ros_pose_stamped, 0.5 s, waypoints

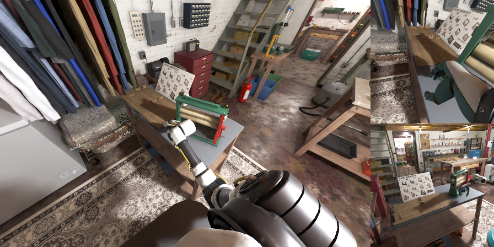R 558 -272 63, 27 33 -90, 88 -48 8, 40, tips 15 19 124, 24 74 126, 6 75 125, -10 41 66, -21 39 60. Base. Head -35 43. Camera 77 -51 674, 57 -41 -71, -57 -82 2
pose: {position: {x: 0.5576, y: -0.2720, z: 0.0630}, orientation: {x: -0.834, y: -0.507, z: -0.206, w: 0.075}}
gripper: {position: 0.0401}
thumb: {thumb_x: 0.0147, thumb_y: 0.0193, thumb_z: 0.1244}
index: {index_x: 0.0239, index_y: 0.0742, index_z: 0.1255}
middle: {middle_x: 0.0059, middle_y: 0.0747, middle_z: 0.1252}
ring: {ring_x: -0.0098, ring_y: 0.0405, ring_z: 0.0660}
little: {little_x: -0.0210, little_y: 0.0391, little_z: 0.0599}
base: {forward: 0.0000, left: 0.0000, turn_left: 0.000}
head: {pan: -0.607, tilt: 0.758}

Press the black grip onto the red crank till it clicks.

pose: {position: {x: 0.6283, y: -0.2201, z: 0.0810}, orientation: {x: -0.770, y: -0.387, z: -0.480, w: 0.164}}
gripper: {position: 0.0406}
thumb: {thumb_x: 0.0148, thumb_y: 0.0188, thumb_z: 0.1244}
index: {index_x: 0.0237, index_y: 0.0748, index_z: 0.1256}
middle: {middle_x: 0.0058, middle_y: 0.0743, middle_z: 0.1249}
ring: {ring_x: -0.0098, ring_y: 0.0405, ring_z: 0.0657}
little: {little_x: -0.0211, little_y: 0.0392, little_z: 0.0595}
base: {forward: -0.0001, left: 0.0000, turn_left: 0.000}
head: {pan: -0.606, tilt: 0.759}
